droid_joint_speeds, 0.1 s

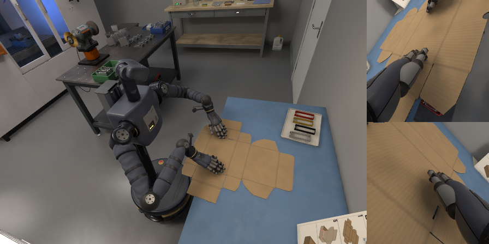R joints 57 39 -73 128 29 -90 73, 463 -90 807, 3 1 -100, 99 10 3, 30, tips 55 104 74, 27 143 97, 5 154 101, -18 145 97, -40 120 88. L joints 17 53 -21 127 60 -72 0, 440 204 807, 2 -2 -100, -72 69 -3, 30, tips 55 -104 74, 27 -143 97, 4 -154 101, -18 -145 97, -39 -120 89. Torso joints 590. Base. Camera 676 -713 1783, -33 66 -67, 93 34 -12

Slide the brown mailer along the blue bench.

[0.00, 0.00, 0.00, 0.00, 0.00, 0.00, 0.00, 0.85, 0.000, 0.000, 0.000, 0.000, 0.000, 0.000, 0.000, 0.006, -0.011, 0.000, 0.000, 0.000, 0.000, 0.000, 0.000, 0.06, -0.01, 0.00, 0.00, 0.02, -0.04, 0.01, 0.85, 0.000, 0.000, 0.000, 0.000, 0.000, 0.000, 0.000, 0.000, 0.000, 0.000, 0.011, 0.028, 0.000, 0.000, 0.000, 0.000, 0.000, 0.000, 0.00]
